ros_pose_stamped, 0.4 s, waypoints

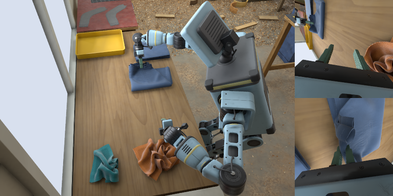R 641 -283 38, -22 48 -85, -33 78 53, 12. L 379 268 121, 30 -68 -67, -26 61 -75, 60. Base. Camera 307 1010 1198, 14 -64 -75, -98 -22 0
right_pose: {position: {x: 0.6405, y: -0.2833, z: 0.0376}, orientation: {x: 0.193, y: -0.942, z: -0.269, w: 0.060}}
right_gripper: {position: 0.0117}
left_pose: {position: {x: 0.3786, y: 0.2676, z: 0.1206}, orientation: {x: -0.186, y: 0.893, z: -0.400, w: 0.084}}
left_gripper: {position: 0.0604}
base: {forward: 0.0000, left: 0.0000, turn_left: 0.000}

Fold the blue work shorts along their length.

right_pose: {position: {x: 0.6381, y: -0.2774, z: 0.0420}, orientation: {x: 0.194, y: -0.941, z: -0.269, w: 0.058}}
right_gripper: {position: 0.0237}
base: {forward: -0.0001, left: -0.0002, turn_left: 0.000}
